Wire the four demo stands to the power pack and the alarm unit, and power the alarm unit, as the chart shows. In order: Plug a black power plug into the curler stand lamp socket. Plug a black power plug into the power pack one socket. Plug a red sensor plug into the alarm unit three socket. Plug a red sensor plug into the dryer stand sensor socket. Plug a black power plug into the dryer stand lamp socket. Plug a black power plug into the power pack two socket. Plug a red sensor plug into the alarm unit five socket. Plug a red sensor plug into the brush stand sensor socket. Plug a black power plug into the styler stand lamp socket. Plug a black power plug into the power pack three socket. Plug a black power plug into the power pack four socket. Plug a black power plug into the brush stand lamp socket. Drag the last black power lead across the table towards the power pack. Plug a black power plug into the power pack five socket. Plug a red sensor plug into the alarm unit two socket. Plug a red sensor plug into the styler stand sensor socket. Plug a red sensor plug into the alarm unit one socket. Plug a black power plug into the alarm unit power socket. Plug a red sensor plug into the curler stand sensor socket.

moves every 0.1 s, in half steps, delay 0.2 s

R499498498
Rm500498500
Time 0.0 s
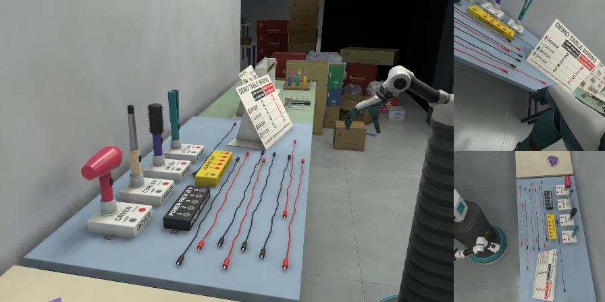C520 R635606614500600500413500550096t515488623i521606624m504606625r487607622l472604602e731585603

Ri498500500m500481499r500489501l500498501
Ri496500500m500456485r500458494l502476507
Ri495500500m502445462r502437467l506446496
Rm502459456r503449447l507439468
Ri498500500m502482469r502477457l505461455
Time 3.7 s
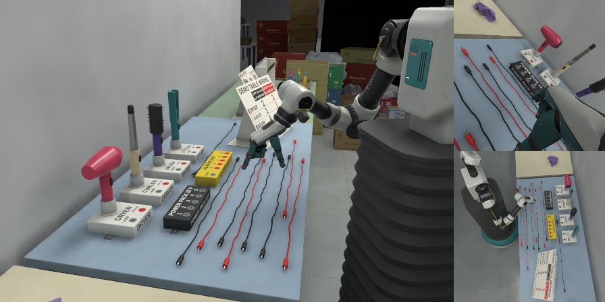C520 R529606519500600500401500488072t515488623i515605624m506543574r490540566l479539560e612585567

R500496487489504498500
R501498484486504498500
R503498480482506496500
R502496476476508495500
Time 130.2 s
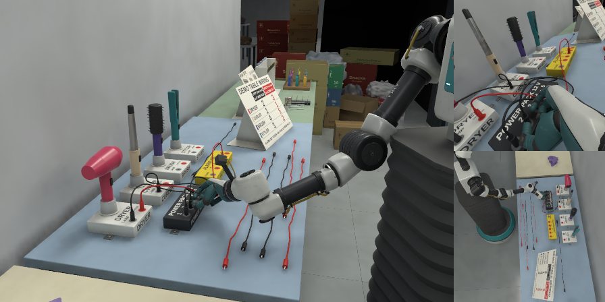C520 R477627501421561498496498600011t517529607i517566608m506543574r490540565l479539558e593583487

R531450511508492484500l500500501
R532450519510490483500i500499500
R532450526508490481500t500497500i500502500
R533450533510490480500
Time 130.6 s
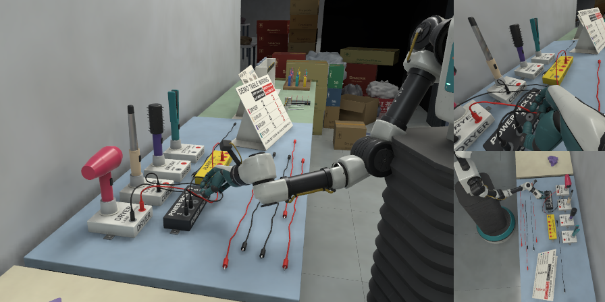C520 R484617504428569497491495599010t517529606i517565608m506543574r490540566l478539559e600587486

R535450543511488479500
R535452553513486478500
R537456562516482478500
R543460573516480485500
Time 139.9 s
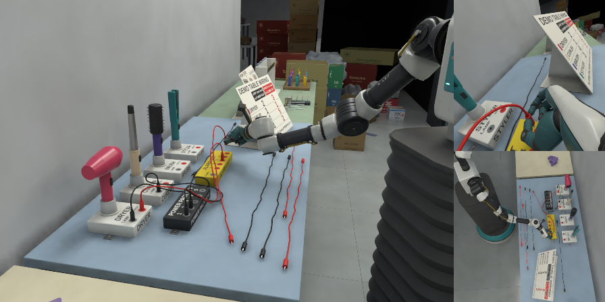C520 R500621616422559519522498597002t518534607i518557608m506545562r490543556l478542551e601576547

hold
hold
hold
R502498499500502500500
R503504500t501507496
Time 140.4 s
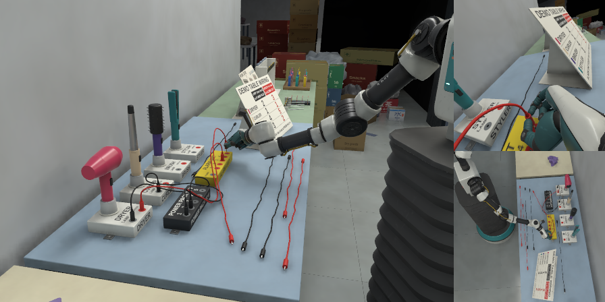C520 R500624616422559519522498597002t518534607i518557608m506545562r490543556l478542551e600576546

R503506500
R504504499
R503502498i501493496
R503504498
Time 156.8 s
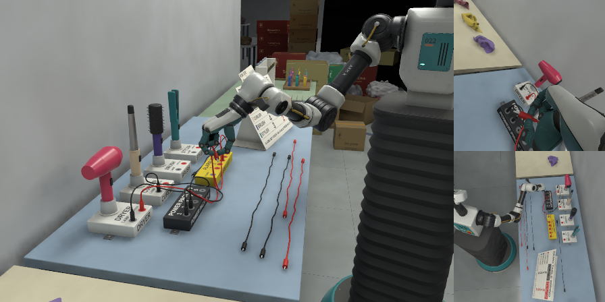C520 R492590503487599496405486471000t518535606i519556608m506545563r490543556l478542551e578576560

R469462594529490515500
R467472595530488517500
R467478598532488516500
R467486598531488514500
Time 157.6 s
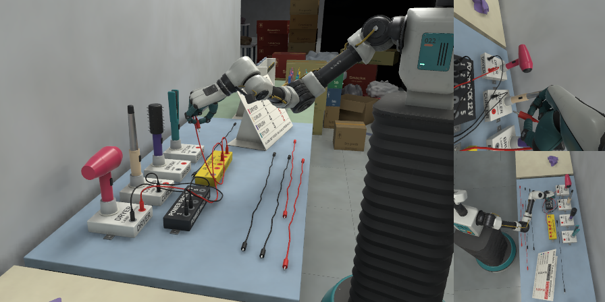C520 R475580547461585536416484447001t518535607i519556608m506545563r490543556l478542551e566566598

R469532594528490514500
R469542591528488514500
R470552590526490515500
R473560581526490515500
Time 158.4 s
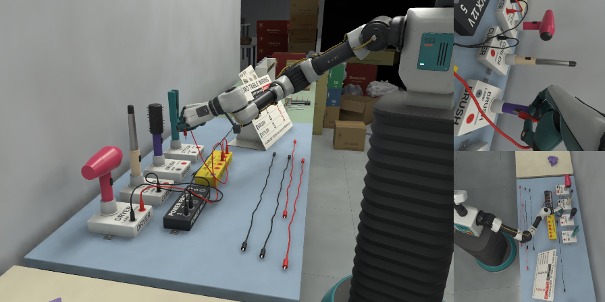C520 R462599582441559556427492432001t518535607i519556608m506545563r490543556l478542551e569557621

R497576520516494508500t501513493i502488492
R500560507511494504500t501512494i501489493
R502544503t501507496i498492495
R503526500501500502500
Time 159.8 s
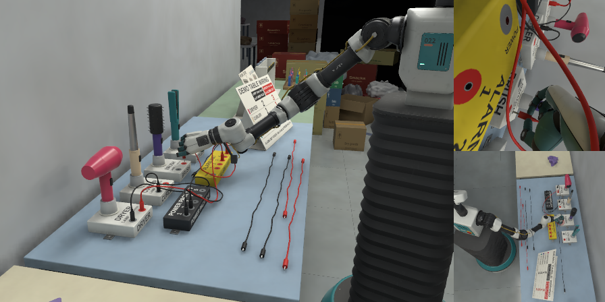C520 R459622589435546560431497428001t518535606i520556608m506545563r490543556l478542551e575572609

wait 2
R502498499
R502504499
R502508499
R503506498t501508497i500492495
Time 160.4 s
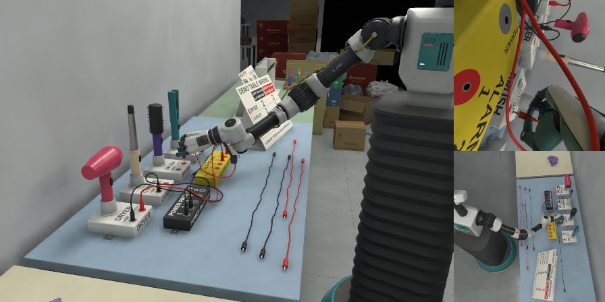C520 R459622589435546560431497428001t518535606i520556608m506545563r490543556l478542551e575572608

R503504498
R502502499
R503504500
R504504499
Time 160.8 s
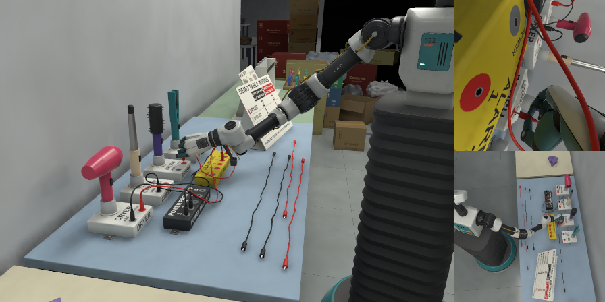C520 R459624589435546560431497428001t518535606i519556608m506545563r490543556l478542551e575573606

R504504499t502509496
Rt502511495i502490494
Rt502512494i502488493
Rt503514493i503487492
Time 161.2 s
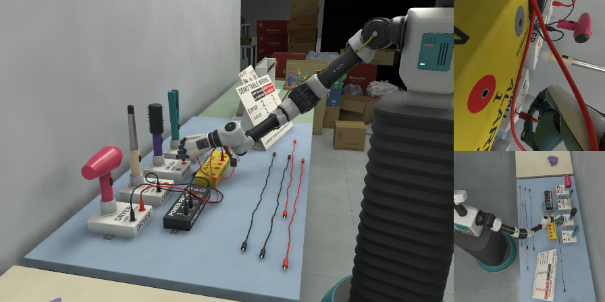C520 R459625589435546560431497428001t518535606i519556608m506545563r490543556l478542551e575573606

Rt503515492i503485490
Rt503517490i501483487
Ri504484488
Rt504519488i505482486
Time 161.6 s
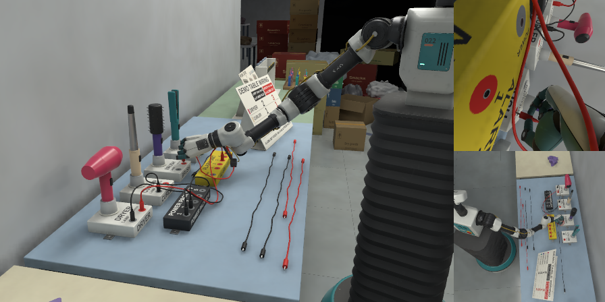C520 R459625589435546560431497428000t517535606i519556608m506545563r490543556l478542551e575573606

R503500498502500503500t504523485i505479483
R505504496504500505500t504524484i505478482
R505508496504500505500i506477481
R505510496504500505500t505524484
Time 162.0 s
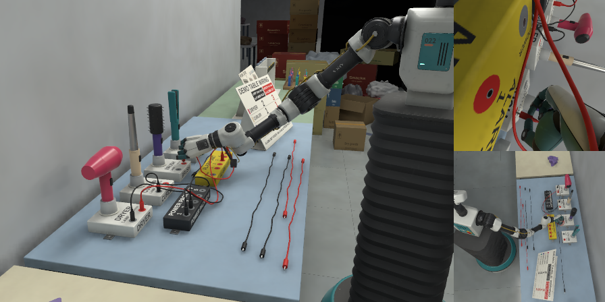C520 R459626589434544561431497428000t517535606i519556608m506545563r490543556l478542551e575573605

R506514498
R506518498503498500500
R506520498
R506522498500500500500
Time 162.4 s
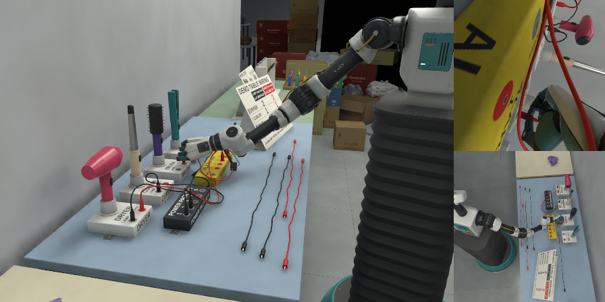C520 R459626589433541562431496427000t517536606i519556608m506545563r490543556l478542551e575573604

Rt505524484i506477482
hold
R504512499
hold
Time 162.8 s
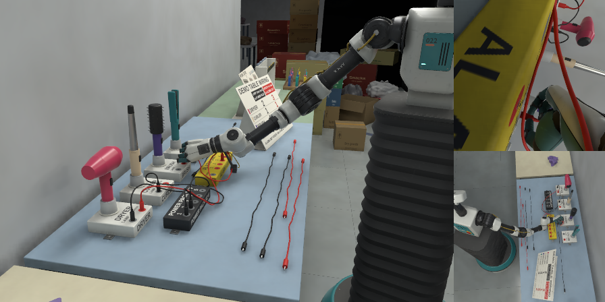C520 R459628589432540562432496427000t516536606i518556608m506545563r490543556l478542551e574574602

hold
R503502498
R500496497t504519489i504482488
R500494497t501507497i501493497
R503494498t500499500i500501500
R505496496t500497500i500503500
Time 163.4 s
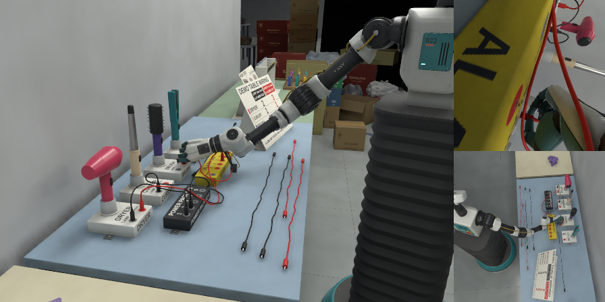C520 R459628589433541561432496427000t516536606i519556608m506545563r490543556l478542551e575574603

R506494495t500495500i499505499
R510486490t501492500i499509499m500499505r500498504l500498504
R515476486i499507499m500499506r500499503l500499503
R521470484498500497500t501499500i499503500m500500506r500498507l501498506
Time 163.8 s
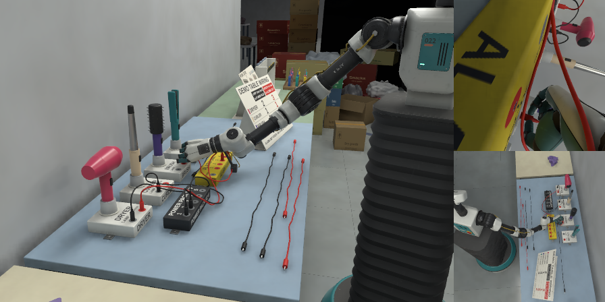C520 R459627588433541561432497427006t516531606i518560608m506545563r490543556l478542551e576574604

R520466483494500492500t501502500m500500506r500499504l500500503
R518464481489502488500i500499500m500500505l500500503
R517462480484504489500m500500502r500500502l500500502
R517458477480506487500m500500502r500500502
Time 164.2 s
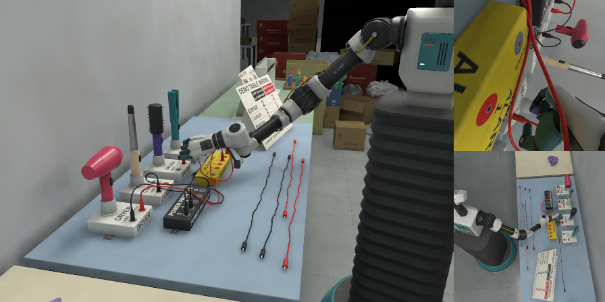C520 R462623586434544560432497427012t517528606i517565608m506544570r490540562l478540556e577574608

R521456471477508483500t500497500i500503500r500500502
R522452463474508479500t500497500r500500502l501500501
R525452456470508477500r500500502
R525454451470510477500
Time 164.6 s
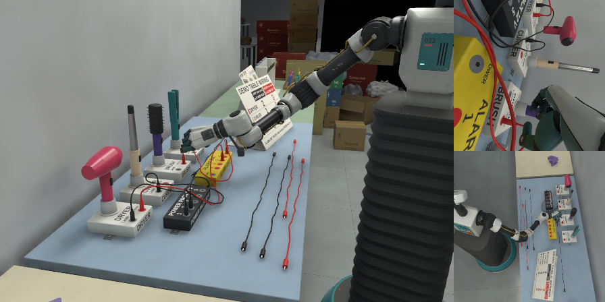C520 R467615580442561554428493431012t517528606i518566608m506544574r490540564l478540558e575568616

R526458448470512477500l500499501
R525460443469512479500
R527462439471514482500
R532464423478516491500
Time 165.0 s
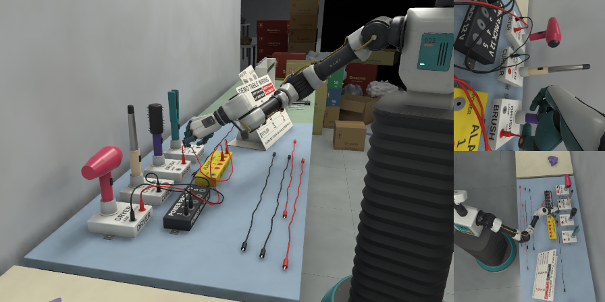C520 R472607569457580542422491438015t517526606i518568608m506544574r490540566l479539560e571562617

R539468405487520502500
R543472395490520507500
R545476391492520509500
R543484395490520510500
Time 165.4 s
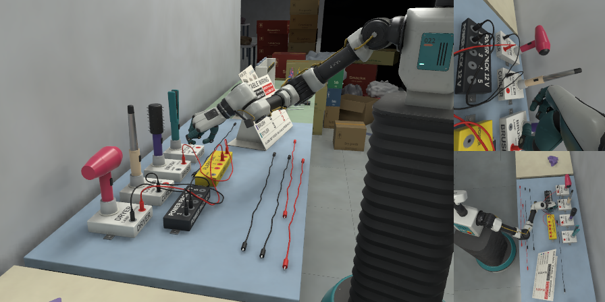C520 R478602555465587535416487448015t517526606i518568608m506544574r490540566l479539560e572569608

R543490395486520508500
R539494403478518501500
R537496409471516495500
R535502413466516491500
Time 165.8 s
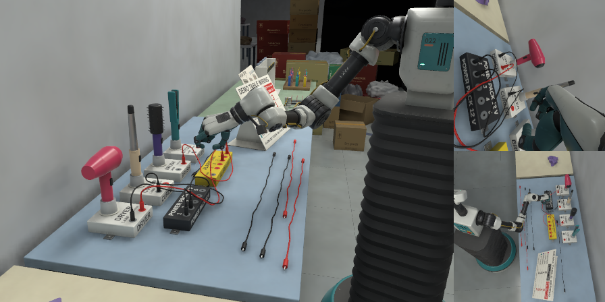C520 R488598530465588532410477464015t517526606i518568608m506544574r490540566l479539560e582583576

R535506413464516489500
R535510413466516488500
R535514413466516488500
R535520413464516489500
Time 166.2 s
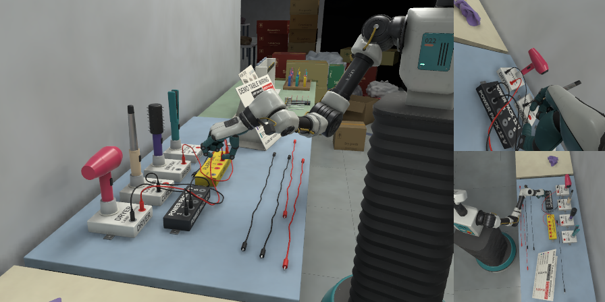C520 R495600510474596513405477481015t517526606i518568608m506544574r490540566l479539560e587583561

R535524413464516489500
R536532412464516489500
R536540412464516489500
R534550416466514488500
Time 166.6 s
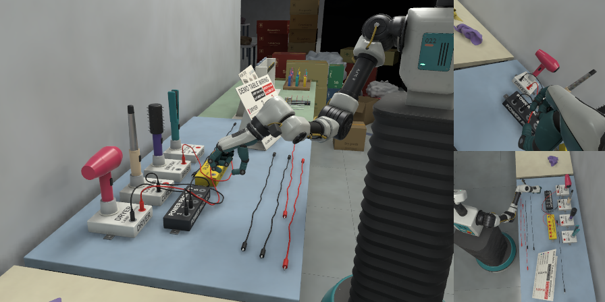C520 R502605491483598491402482498015t517526606i518568608m506544574r490540566l479539560e592581549

R534560419466514488500
R530572427467514490500
R527580439470514490500
R520584457474512492500
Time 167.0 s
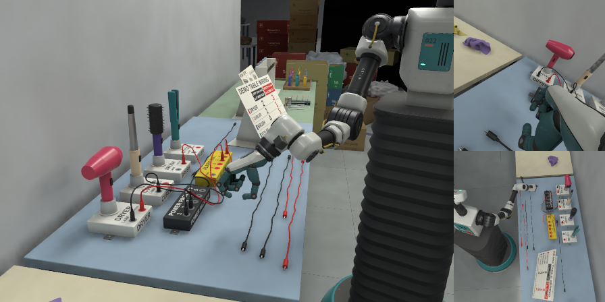C520 R509617472489594469401492512015t517526606i518568608m506544574r490540566l479539560e596579541

R513578475478510494500
R508560491486506498500
R504538499
R504518502
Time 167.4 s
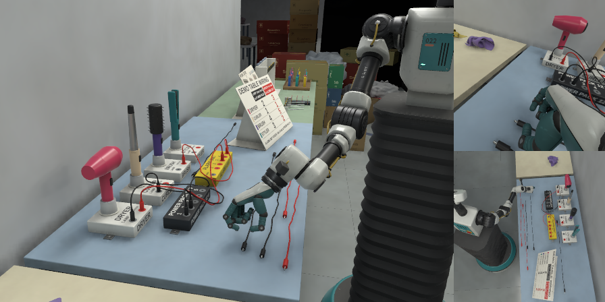C520 R513634463491588454402500520015t517526606i518568608m506544574r490540566l479539560e597577538

R501504502500500500500
hold
hold
hold
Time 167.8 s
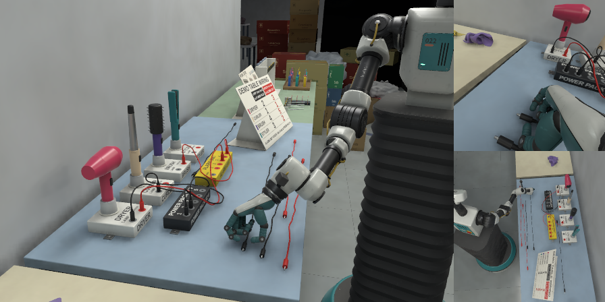C520 R513638463490588453402501521015t517526606i518568608m506544574r490540566l479539560e596576537

hold
hold
R502496503
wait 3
R500506503498502501500t500501500i500499500
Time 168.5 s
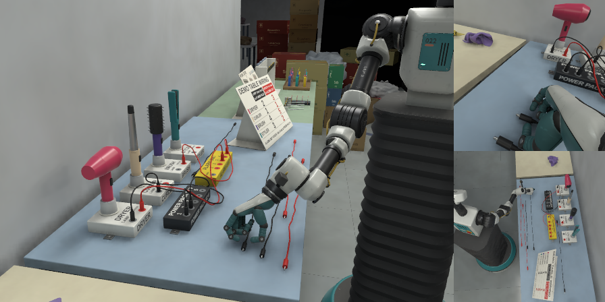C520 R513638464491588453402501521015t517526606i518568608m506544574r490540566l479539560e596576537

R500514503498504501500t500504499i500496499m500500499r500500498l500500498
R501516504t500501500i500499500m500499500r500500499l501500500
R501508502t500502499i500498499l501500500
R502504503t500500501i500500499
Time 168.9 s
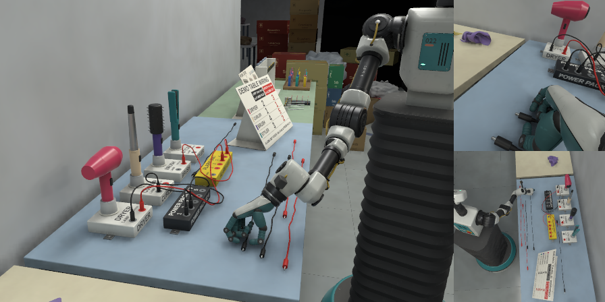C520 R512641464489587453403500522011t517528606i518565607m506544573r490540565l479539559e595575536

Rt500498500i500502500m500501500r500500501
R501498502t499496501i499504501
hold
R498498501t499496501
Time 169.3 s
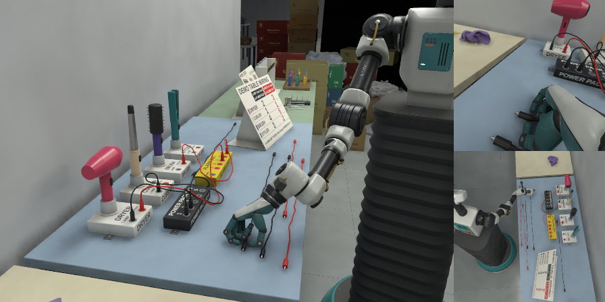C520 R512642464489587452403500522013t518527606i517567607m506544574r490540566l479539559e595574536

R497498502i500502501
R500492503
R501488502t500500501i500501500
R504488499t500503499i500497499r500500499
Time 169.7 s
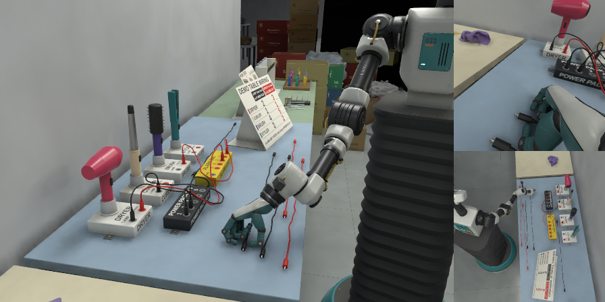C520 R511642464489587453403501523018t517524606i517569608m506544574r490540566l479539559e594574536

R507492500t501505498i501495498m500500497r500500497l500500498
R510496500t500501500i500499500m500500501r500500501l499500500
R507498500t500503500i500498500m500499500r500501500l500500499
R506504501t500498501i500500501m500500502r500500502l500500501
